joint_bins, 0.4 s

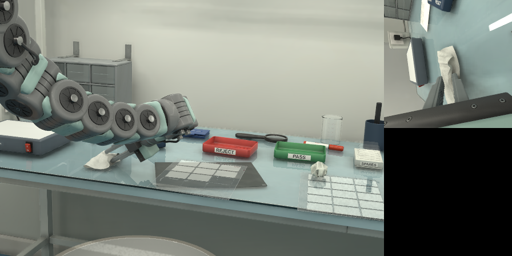R joints 4 14 16 11 82 -33 -15, 715 20 28, 25 81 -52, 7 -55 -83, 20. Torso joints 215. Base. Camera -600 -584 455, 94 26 -23, 27 -96 4

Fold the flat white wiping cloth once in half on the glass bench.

129 130 133 129 123 125 129 45 128 128 128 128
